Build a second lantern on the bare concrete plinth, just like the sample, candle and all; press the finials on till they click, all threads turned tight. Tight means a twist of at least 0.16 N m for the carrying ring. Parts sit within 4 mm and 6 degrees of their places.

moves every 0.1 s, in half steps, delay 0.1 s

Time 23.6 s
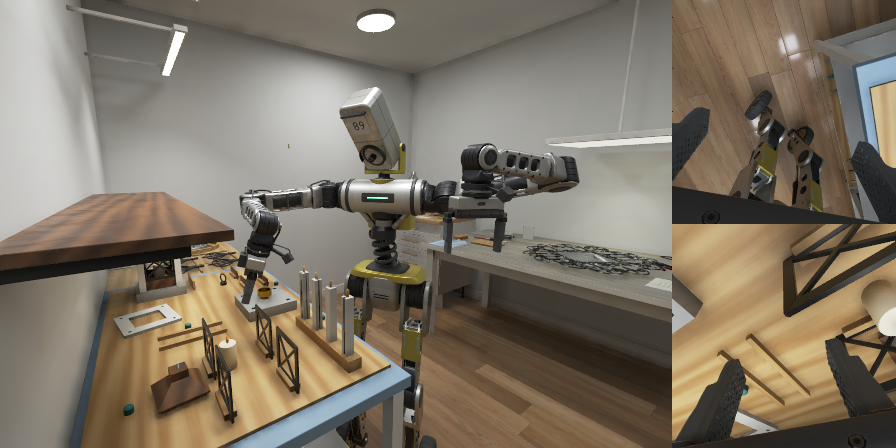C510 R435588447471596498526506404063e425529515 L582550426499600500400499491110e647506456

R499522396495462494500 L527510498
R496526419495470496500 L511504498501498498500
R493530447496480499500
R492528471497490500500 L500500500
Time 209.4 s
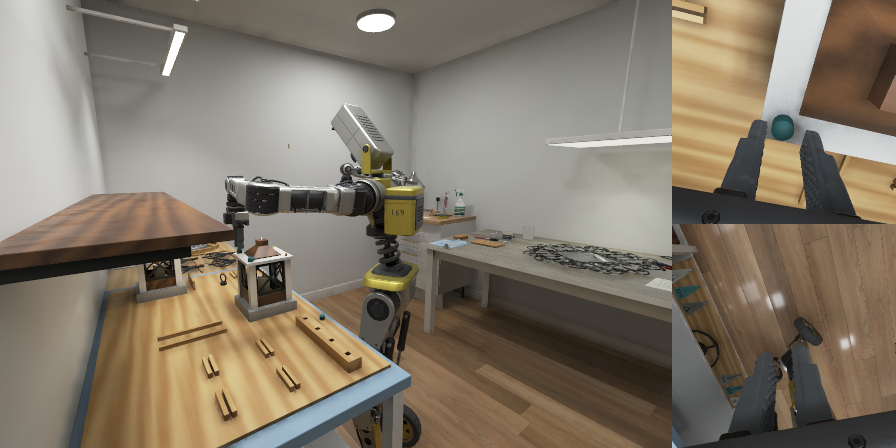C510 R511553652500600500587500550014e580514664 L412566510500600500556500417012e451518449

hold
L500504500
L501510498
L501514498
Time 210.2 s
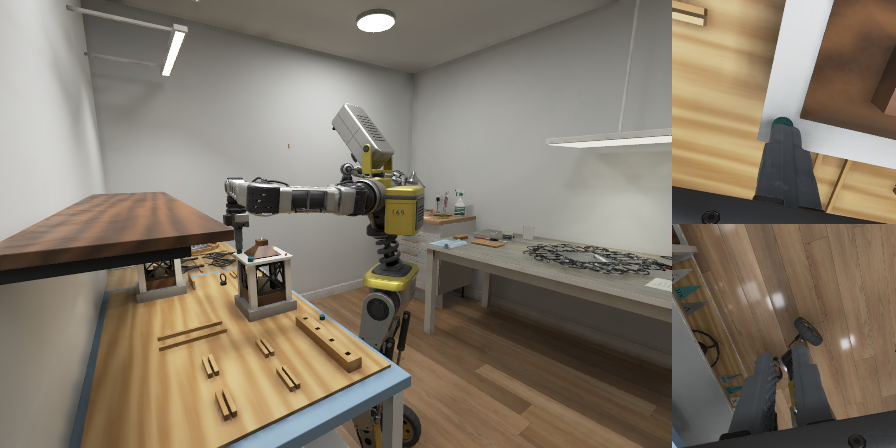C510 R511553652500600500587500550014e580514664 L412568510499600501556501417000e451518449

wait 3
L501516496
L501502496
L500478497
L500450500
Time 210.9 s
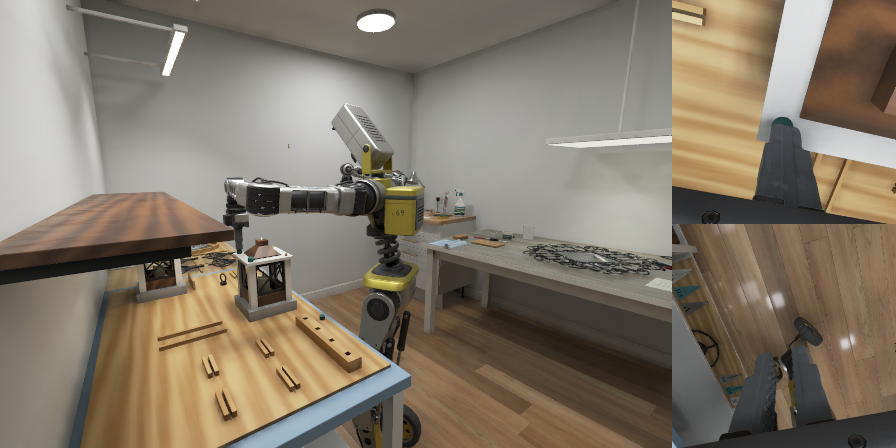C510 R511553652500600500587500550014e580515664 L412568510500600500556500417000e451518449

L502442501
L500450500
L498466499
L500480500
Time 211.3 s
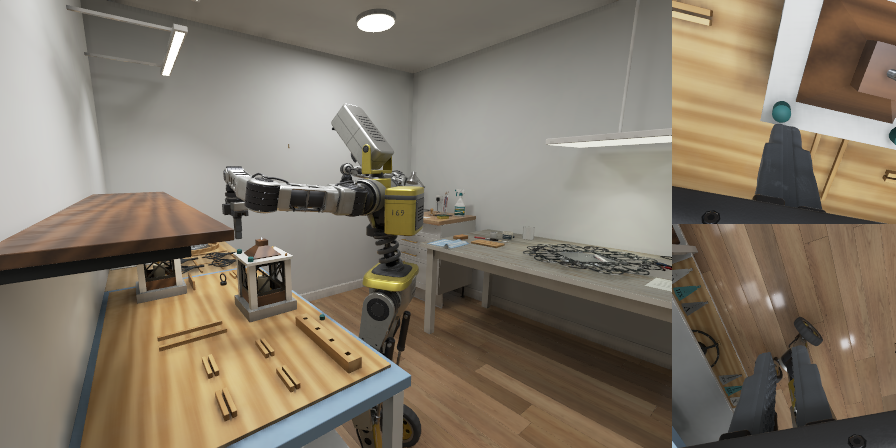C510 R511553652500600500587500550014e580514664 L412557510500600500556500417000e450516450

hold
hold
hold
B500500502
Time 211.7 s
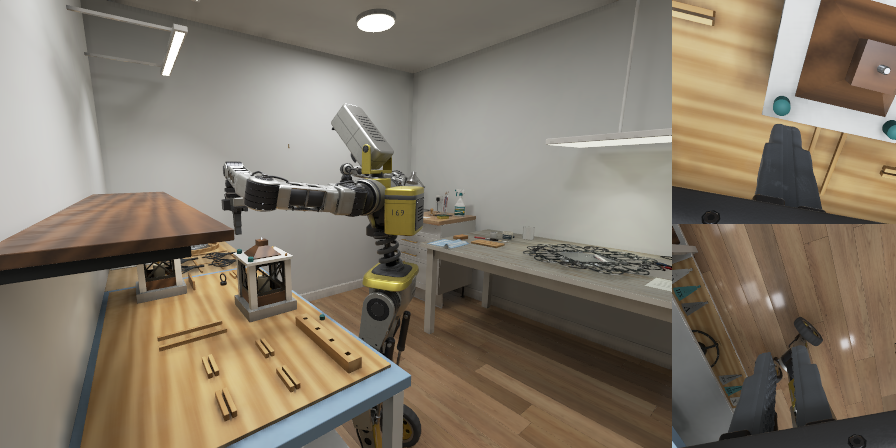C510 R511553652500600500587500550014e580514664 L412554510500600500556500417000e450515450

B500500508
L500500500 B500500518
B500500527
R498500499 B500500536
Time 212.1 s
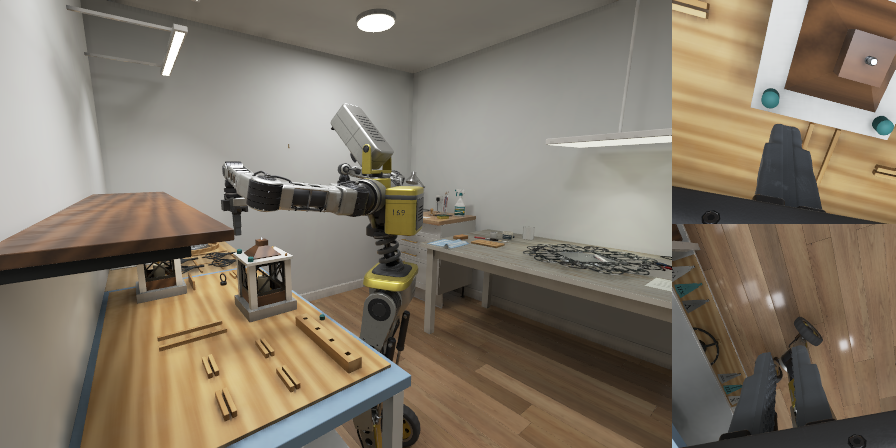C510 R507553650500600500585500553014e577514664 L413554505500600500559500419000e453515448

B500500544
R498500499 L500500497 B500500552
B500500559
B500500565
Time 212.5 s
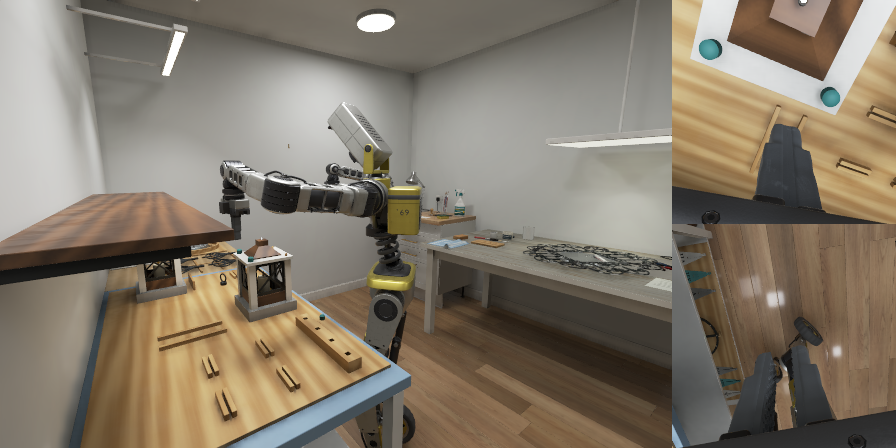C510 R491553643500600500576500564014e560514667 L419554486500600500570500428000e465515436

B500500570
B500500574
R498500499 L501500498 B500500577
B500500579
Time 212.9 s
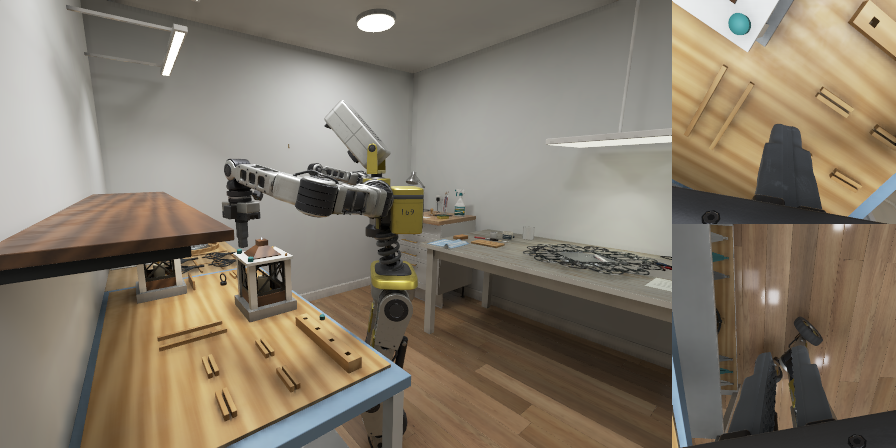C510 R469553629500600500561500580014e532514667 L434554459500600500584500445000e488515421

B500500580
B500500580
B500500579
B500500576
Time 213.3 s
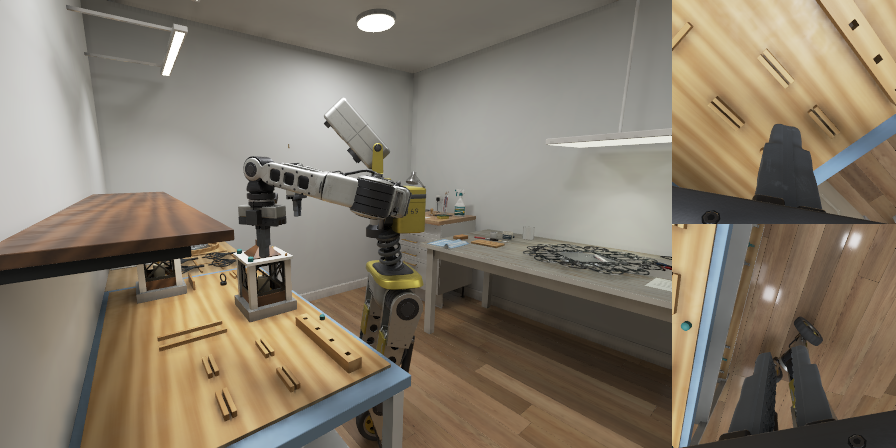C510 R449553607500600500539500592014e501514660 L456554434500600500595500467000e519515410

B500500573
B500500569
B500500563
L499500502 B500500557
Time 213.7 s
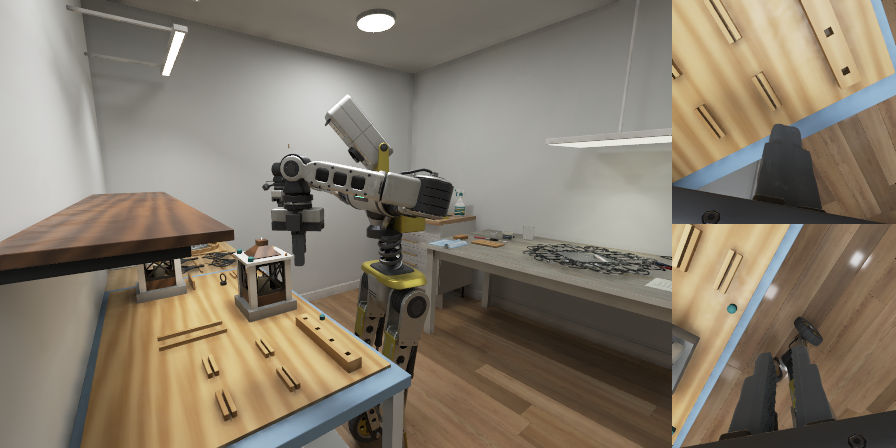C510 R436553584500600500518500598014e474514646 L481554417500600500599500489000e548515407

R500500503 B500500550
B500500542
B500500534
L499500502 B500500525
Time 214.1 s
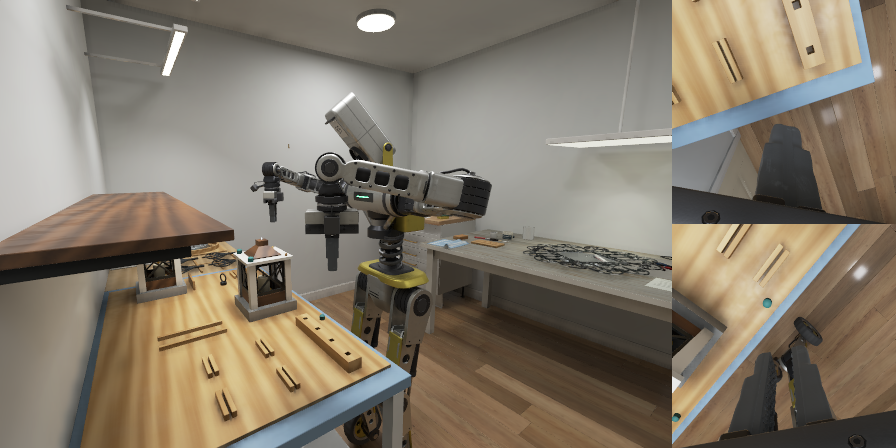C510 R430553568500600500504500600014e458514634 L499554409500600500600500503000e568515409

B500500516
R500500503 L497500500
hold
hold
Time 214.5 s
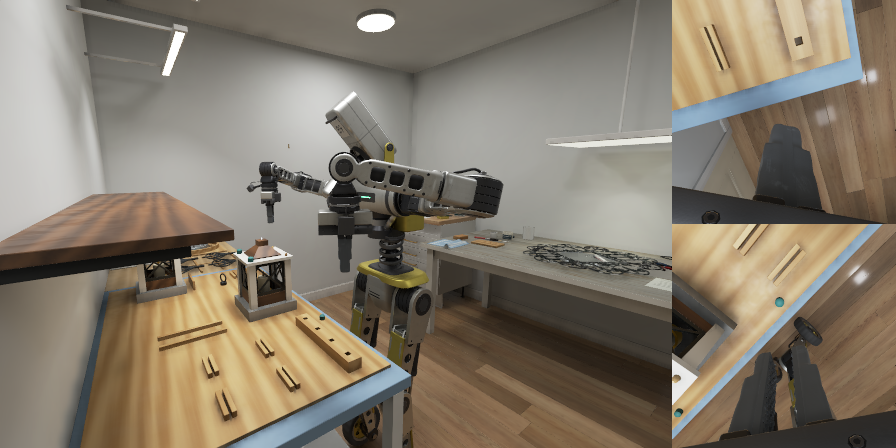C510 R429553563500600500500500600014e453514629 L504554407500600500600500507000e575515410

hold
hold
R501514498500496500500
R501534498500490500506
R504562498500480500500
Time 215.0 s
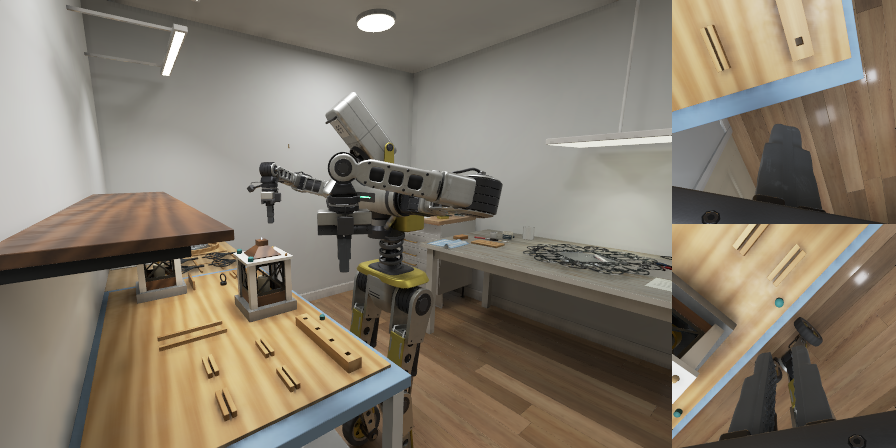C510 R429554563500600500499500600014e453515629 L504554407500600500600500507000e574515410

R506586495500472500506
R508602493500468500500
R508608493500466500505
R508610493500466500500
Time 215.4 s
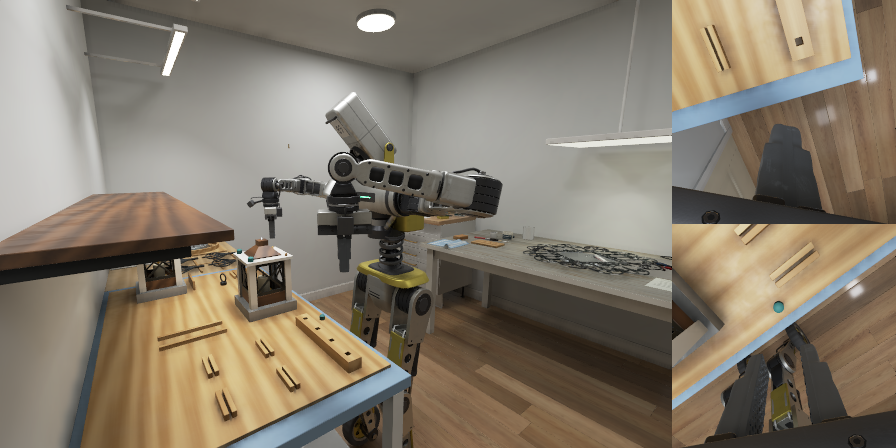C510 R431572562500600500480500598026e454519630 L504554407500600500600500507000e574515410

R508610493499464502505
R505606494499466502500
R505598494500470500500e479516479 Le500498500
R504582495500478500500
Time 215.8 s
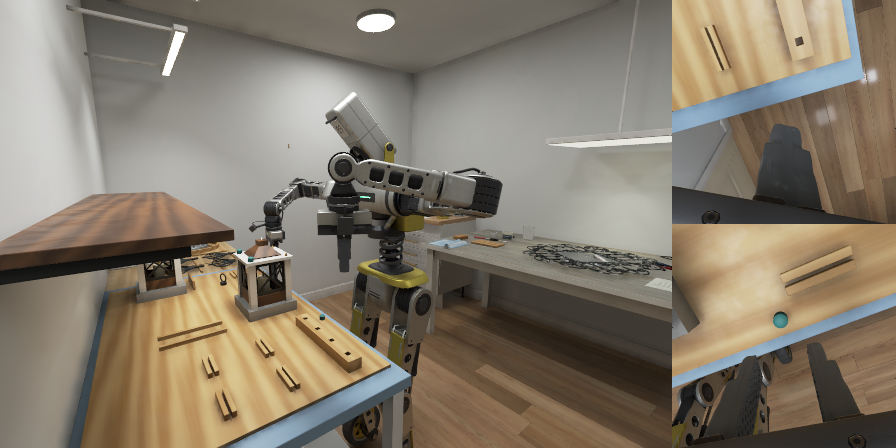C510 R432596561500600500455500589036e451521627 L504554407500600500600500507000e574515410

R504564498499486502500
R501542498499492502500
R501524498
R500510500
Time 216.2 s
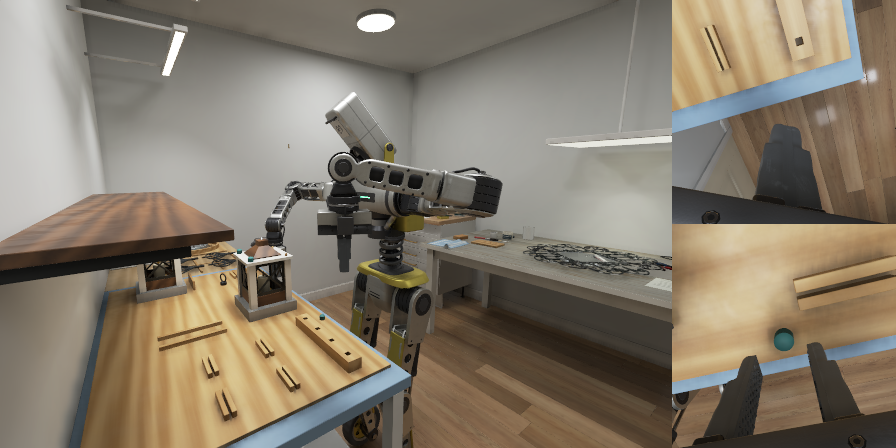C510 R433611560500600500444500583036e447524623 L504554407500600500600500507000e574514410

hold
R500500500
hold
R500502500
R498510499
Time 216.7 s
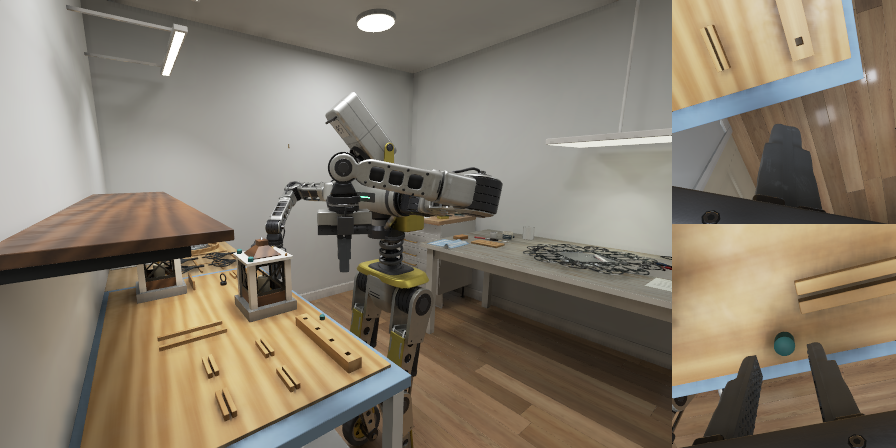C510 R433612560500600500444500583036e447524623 L504554407500600500600500507000e574514410

R497518500
R496528499
R498532499
R500526500
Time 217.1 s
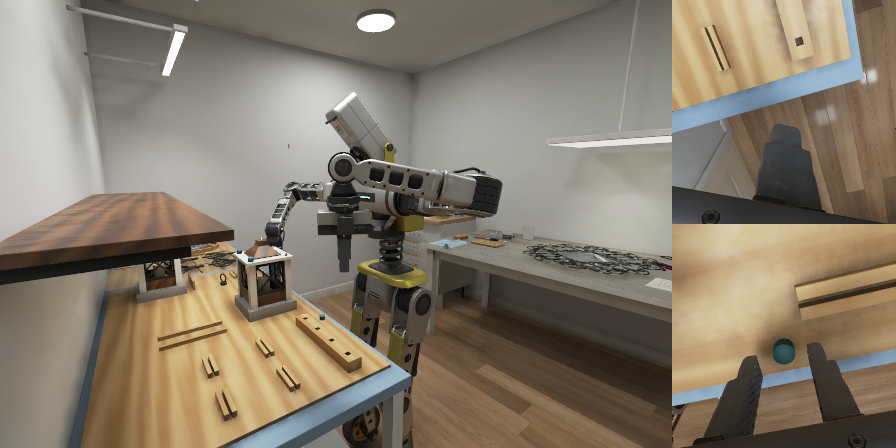C510 R432616560500600500444500583036e445525621 L504554407500600500600500507000e574515410

R500516500
R500508500
hold
hold
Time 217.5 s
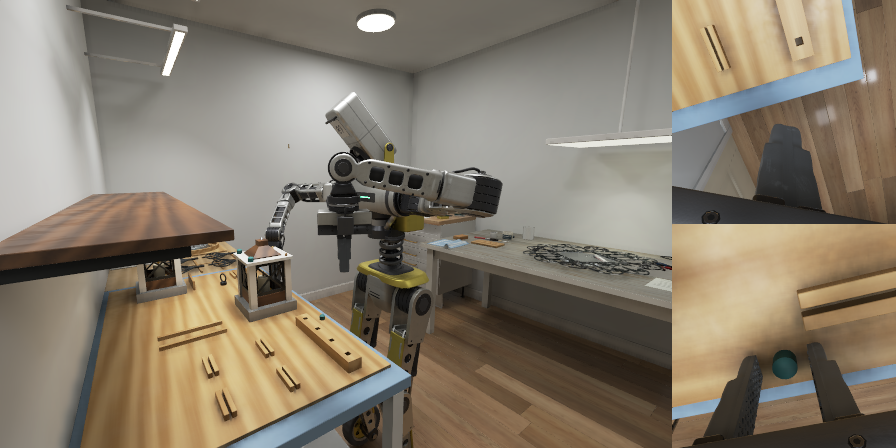C510 R432620560500600500444500583036e444526619 L504554407500600500600500507000e574514410

R500500500500500500464
hold
hold
hold
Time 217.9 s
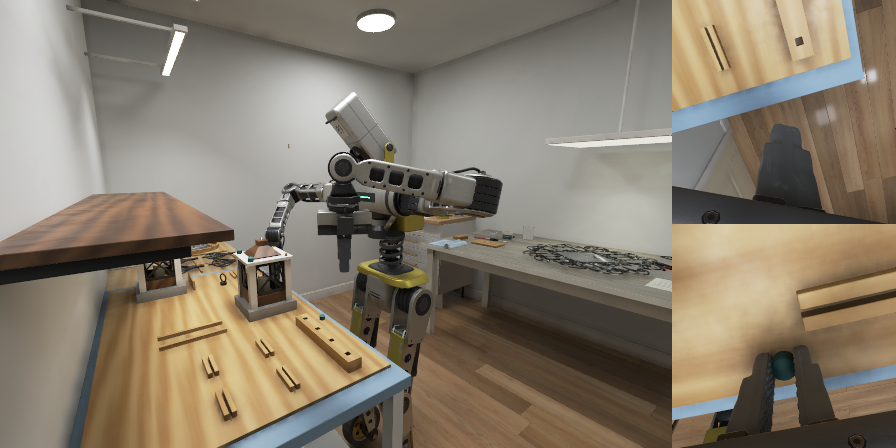C510 R432620560500600500444500583017e444526619 L504554407500600500600500507000e574515410

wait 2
R500486500
R501466498
R503442490
R503422480
